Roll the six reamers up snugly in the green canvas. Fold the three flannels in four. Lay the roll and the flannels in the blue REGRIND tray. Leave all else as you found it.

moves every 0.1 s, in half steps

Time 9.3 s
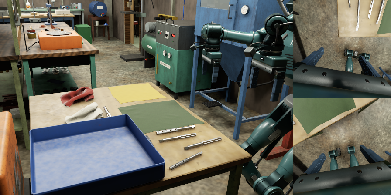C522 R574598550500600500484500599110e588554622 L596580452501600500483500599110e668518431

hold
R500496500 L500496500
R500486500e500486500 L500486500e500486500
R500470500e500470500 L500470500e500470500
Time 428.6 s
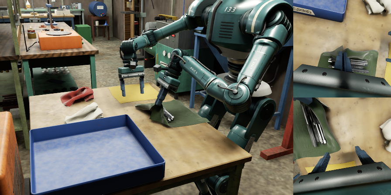C522 R485616539508598481408500460080e504565620 L514616507461591483465502594002e579588460

L526504512496498513500
L523504511496498511500
L521504510496498509500
L514502506496498506500
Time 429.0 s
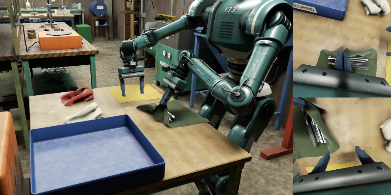C522 R485616539508598481408500460080e504565620 L519617510453586480464502593002e583590460

L509500504
hold
L501500502500500500500
L500500500
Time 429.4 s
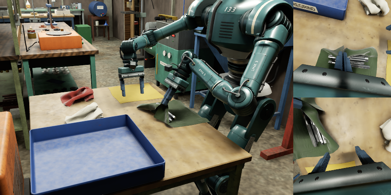C522 R485616539508598481408500460080e504565620 L520617510452585479463502593002e583590461

hold
hold
hold
hold
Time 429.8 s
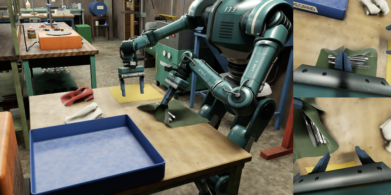C522 R485616539508598481408500460080e504565620 L520617510452585479463502593002e583590461

hold
hold
hold
hold
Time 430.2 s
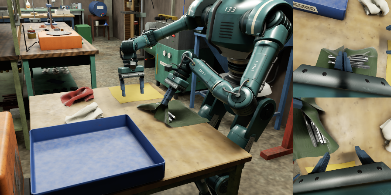C522 R485616539508598481408500460080e504565620 L520617510452585479463502593002e583590461

hold
hold
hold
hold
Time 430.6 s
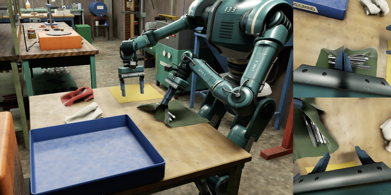C522 R485616539508598481408500460080e504565620 L520617510452585479463502593002e583590461

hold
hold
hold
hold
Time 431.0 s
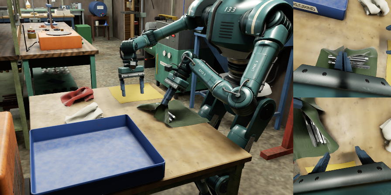C522 R485616539508598481408500460080e504565620 L520617510452585479463502593002e583590461

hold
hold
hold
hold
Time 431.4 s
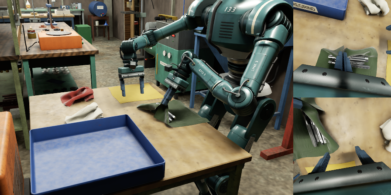C522 R485616539508598481408500460080e504565620 L520617510452585479463502593002e583590461

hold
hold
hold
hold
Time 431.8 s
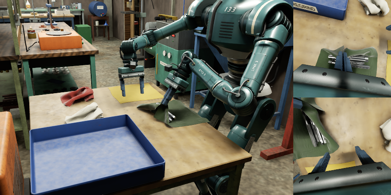C522 R485616539508598481408500460080e504565620 L520617510452585479463502593002e583590461

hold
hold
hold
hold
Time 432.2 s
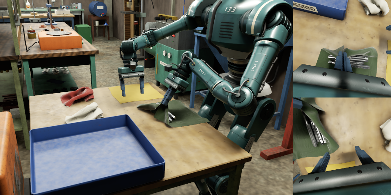C522 R485616539508598481408500460080e504565620 L520617510452585479463502593002e583590461

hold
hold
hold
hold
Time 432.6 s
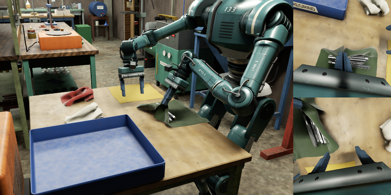C522 R485616539508598481408500460080e504565620 L520617510452585479463502593002e583590461

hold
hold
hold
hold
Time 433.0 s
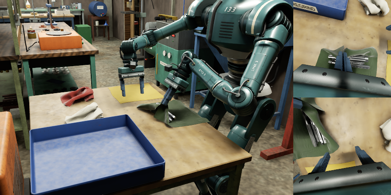C522 R485616539508598481408500460080e504565620 L520617510452585479463502593002e583590461

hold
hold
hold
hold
